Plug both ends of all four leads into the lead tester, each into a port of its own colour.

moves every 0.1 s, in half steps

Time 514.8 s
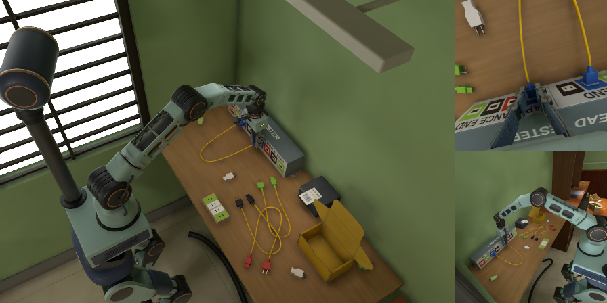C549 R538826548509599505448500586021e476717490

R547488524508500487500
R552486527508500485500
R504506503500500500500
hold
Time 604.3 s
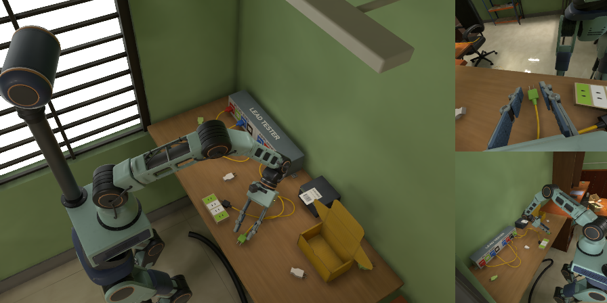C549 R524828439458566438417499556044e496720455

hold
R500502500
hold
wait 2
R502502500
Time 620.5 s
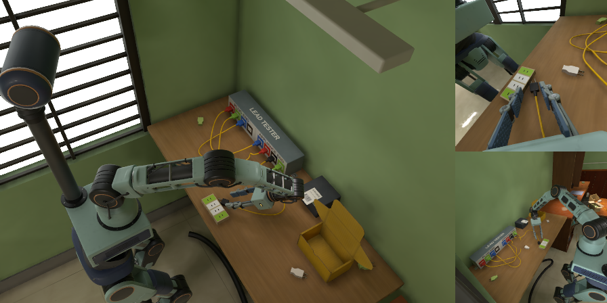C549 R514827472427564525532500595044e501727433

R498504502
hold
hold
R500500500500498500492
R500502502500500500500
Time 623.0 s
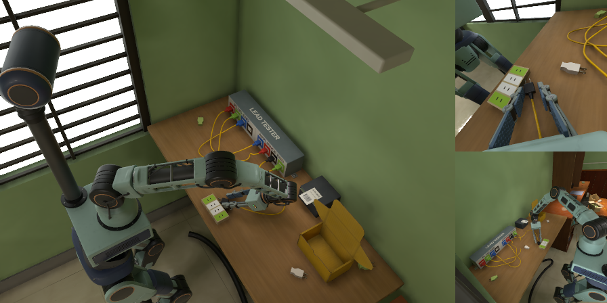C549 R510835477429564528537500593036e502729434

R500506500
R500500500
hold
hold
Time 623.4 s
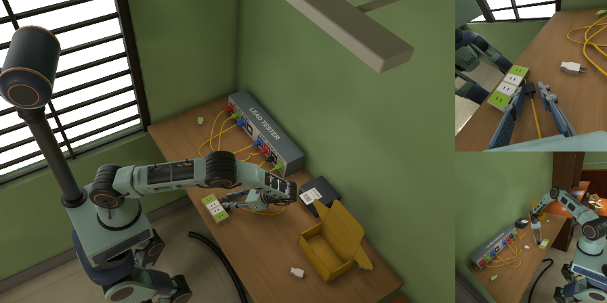C549 R510835477429564528537500593036e502729434

hold
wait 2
R500500500500500500464
hold
hold
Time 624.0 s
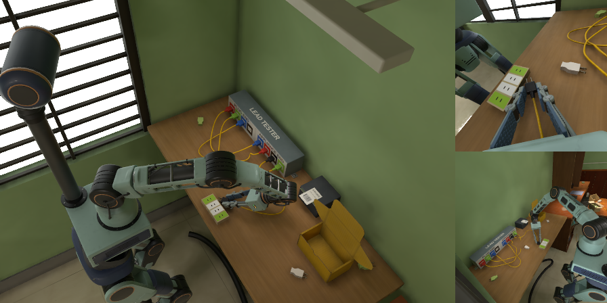C549 R510835477429564528537500593027e502729434

hold
hold
hold
R504498499
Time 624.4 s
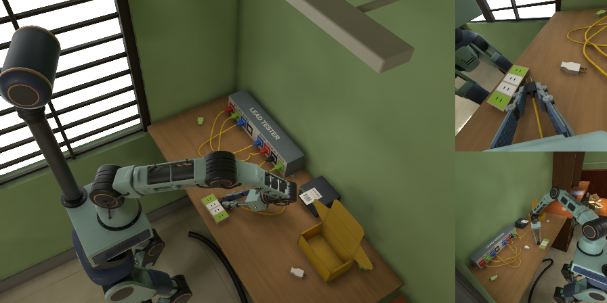C549 R510835477429564528537500593026e502729434

R511492496
R519476493
R524456490
R519436497498502498500
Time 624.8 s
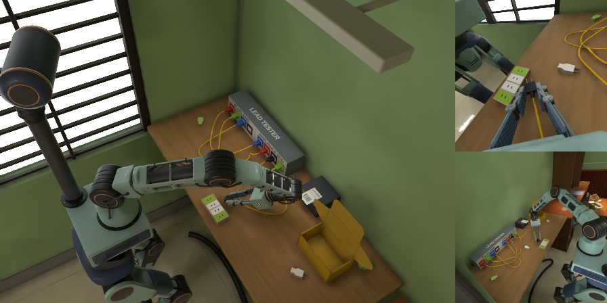C549 R514828475429565528537500593026e501727434

R503416509498508498500
R485402528494518497500
R472402546491528494500
R470410562489540492500
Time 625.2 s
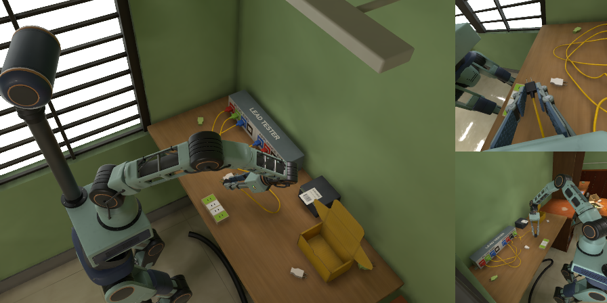C549 R511808483438569536552503585026e492708433

R470418574487550490500
R475432579488556488500
R480442584490558488500
R488450585494558489500
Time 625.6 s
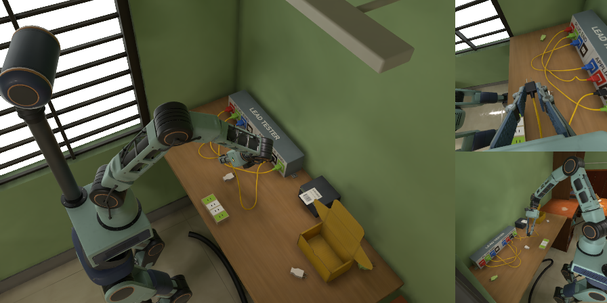C549 R506793501463578551583503556026e471686437

R494460584496558489500
R498466585498560489500
R502472585500560490500
R506478588502562490500
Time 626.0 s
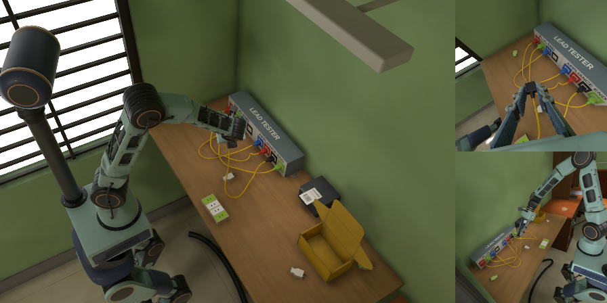C549 R506786519495580559599496513026e453675442

R512484589504562490500
R516492590508560491500
R518500590510558491500
R520512590511560492500
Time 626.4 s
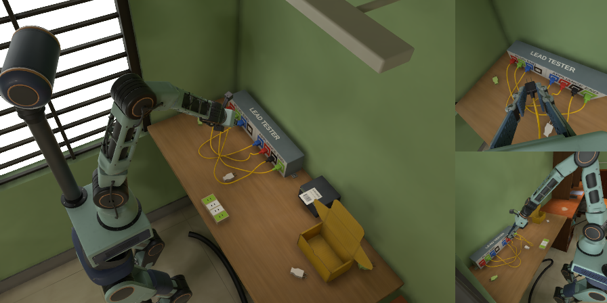C549 R509785539527576558594491468026e446673448

R519524592513560494500e566532533
R521544584513558494500e597554542
R522560578517556495500
R514580563519552495500
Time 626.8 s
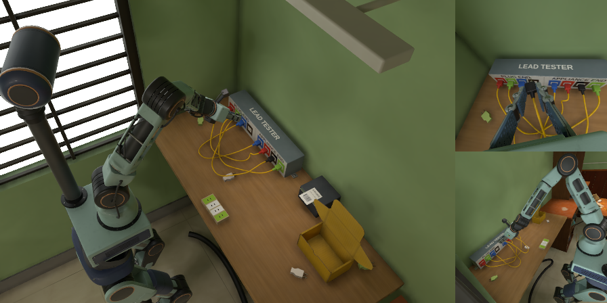C549 R514797555554570547571493429026e463683459

R507598542519546497500
R504600523515536496500
R503594509511524498500
R508580503506512499500
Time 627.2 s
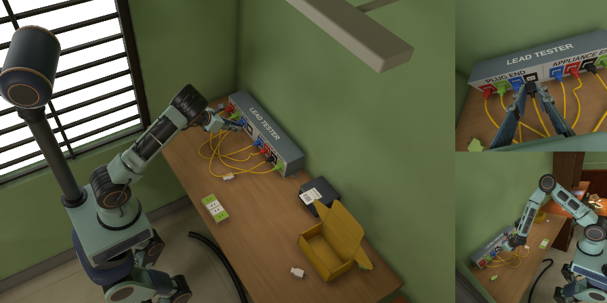C549 R514817560566564539552499414026e478704475

R513562504
R515544507
R511526508
R507510505
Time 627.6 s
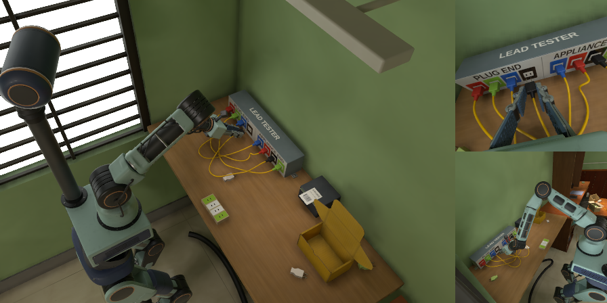C549 R517825561566564539551500414026e482712479

R504504503
R502502500
hold
hold
hold
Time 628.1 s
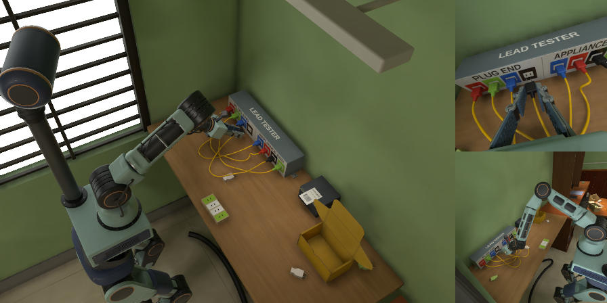C549 R518826561566564539551500414026e482713479

R509502506498500502500
R516504511
R515504510
R511500508
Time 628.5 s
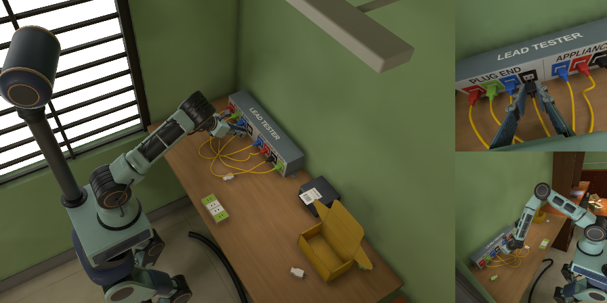C549 R521826563566565539551499414026e483714480

R509498506
R509500506
R511500506500500498500
R509500506
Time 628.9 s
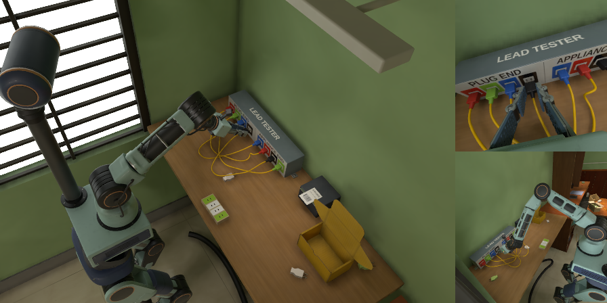C549 R522826563566565538551499414026e483714480

hold
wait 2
R511500506
R517500507503500496500
R521498507
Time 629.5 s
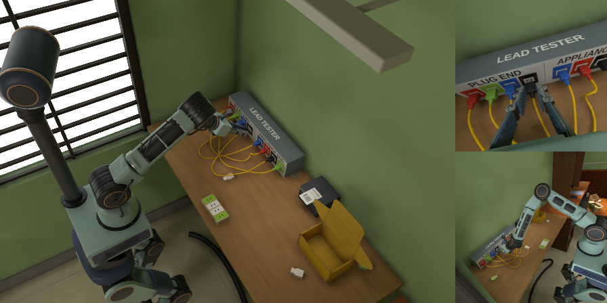C549 R523826564566564539551499414026e483715480

R521498506503502496500
R523496506
R527496508
R531496509503502494500
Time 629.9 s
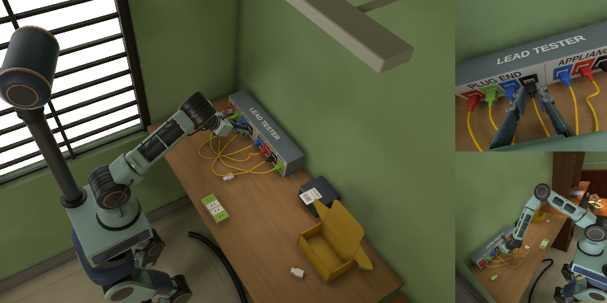C549 R523826564566565539551499414026e483715480

R535496510503502492500
R539494510
R543494511503504492500
R543494511
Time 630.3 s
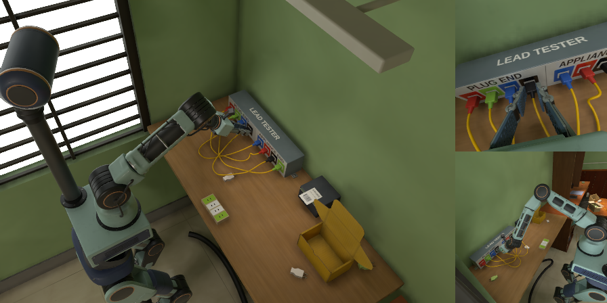C549 R524826565566564539551499414026e483716480

R545492511504504490500
R551492512
R555492513506502489500
R561492514
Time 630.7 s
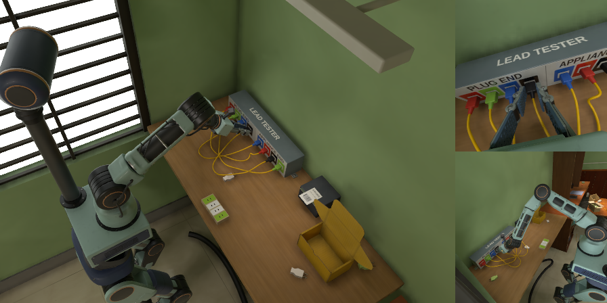C549 R524826565566564539551499414026e483716480

R564492517506504487500
R504506503500500500500
hold
hold
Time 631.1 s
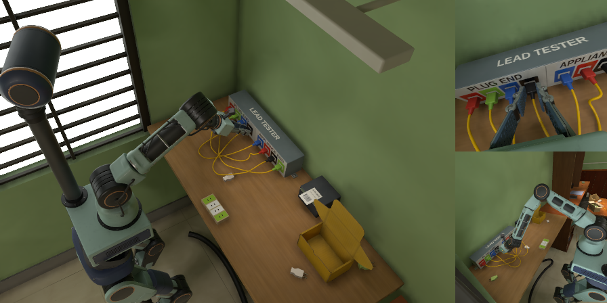C549 R525826565566564539551500414026e484716480

hold
hold
hold
R500502500500500500500
hold
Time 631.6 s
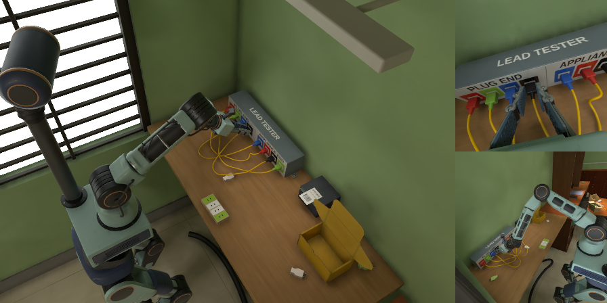C549 R525826565566564539551500414026e483716480

hold
hold
R500502502500500500518
hold
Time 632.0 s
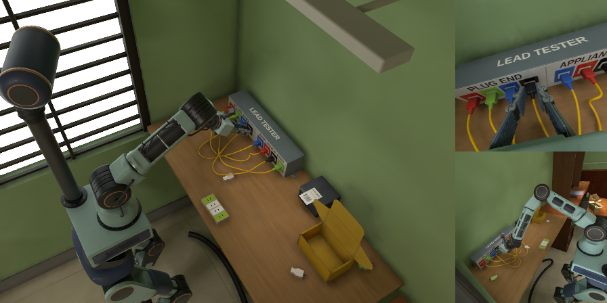C549 R525826565566564539551500414028e483716480

hold
R500500500
hold
hold
R498498500
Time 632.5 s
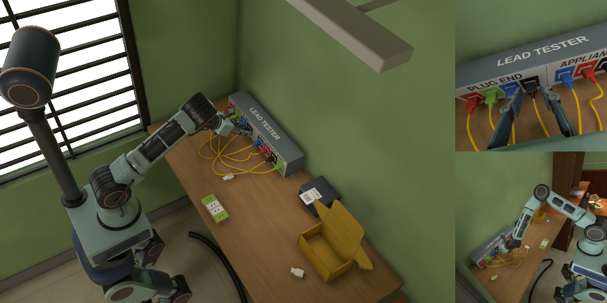C549 R525826566566564539551500414044e483716480

R496496497498500502500
R491488492
R484476489
R478462486
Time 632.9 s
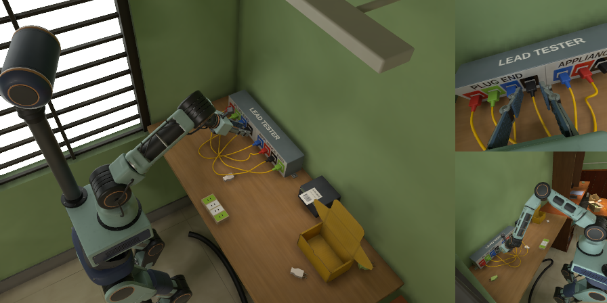C549 R523824564566565539551499414044e482712479

R472448483
R469438479
R460432473
R454434470
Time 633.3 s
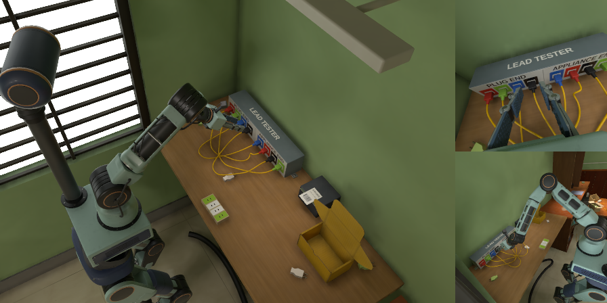C549 R515811560565565539551500414044e476700474

R454440472
R459452475
R472472485
R485486493
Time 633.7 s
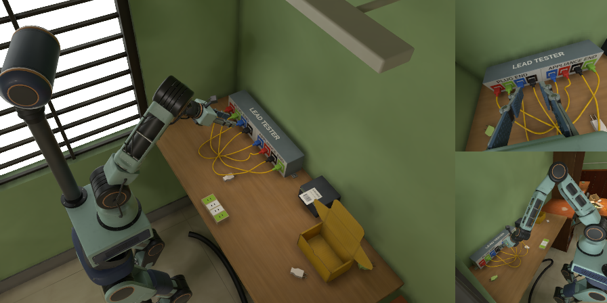C549 R507800554566565539551500414044e468690468

R492494499
R496496499
hold
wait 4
R502500500
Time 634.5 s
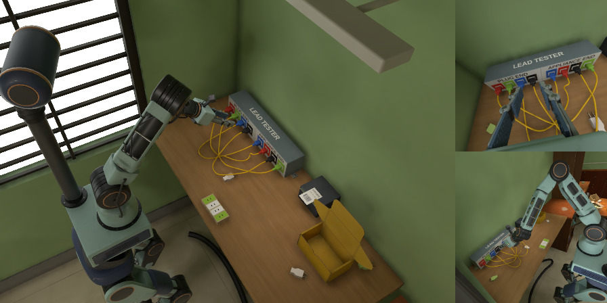C549 R506799554566565539551499414044e466689468

hold
hold
hold
hold
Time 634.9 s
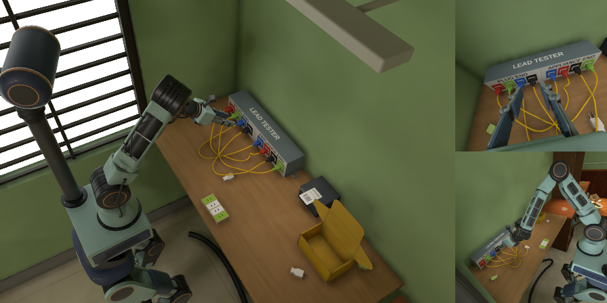C549 R506799554566565539551499414044e467689468

hold
hold
hold
hold
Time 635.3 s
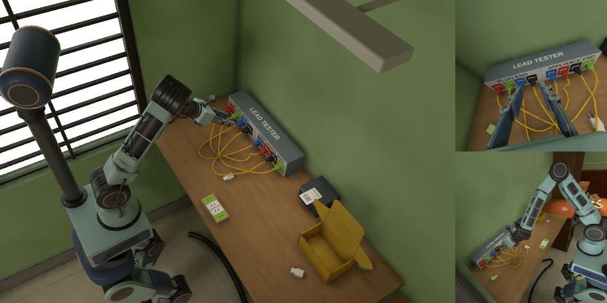C549 R506799554566565539551499414044e467689468

done
